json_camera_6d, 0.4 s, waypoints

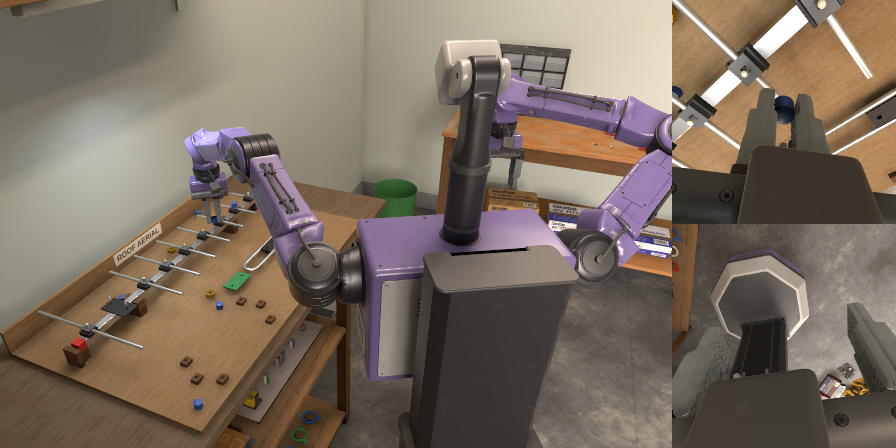R 363 -98 1230, 1 85 52, 99 -6 9, 94. L -337 -19 1449, 1 86 52, 97 -14 20, 16. Base. Camera 859, -1 -85 -52
{"right": {"position": [0.363, -0.098, 1.230], "rotation": [-0.110, -0.517, 0.849, 0.994, -0.062, 0.091], "gripper": 0.094}, "left": {"position": [-0.337, -0.019, 1.449], "rotation": [-0.246, -0.497, 0.832, 0.969, -0.138, 0.204], "gripper": 0.016}, "base": [0.000, 0.000, 0.000]}

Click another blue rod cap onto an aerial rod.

{"right": {"position": [0.363, -0.098, 1.231], "rotation": [-0.110, -0.516, 0.849, 0.994, -0.063, 0.090], "gripper": 0.094}, "left": {"position": [-0.373, -0.017, 1.448], "rotation": [-0.359, -0.479, 0.801, 0.933, -0.192, 0.304], "gripper": 0.000}, "base": [0.000, 0.000, 0.000]}
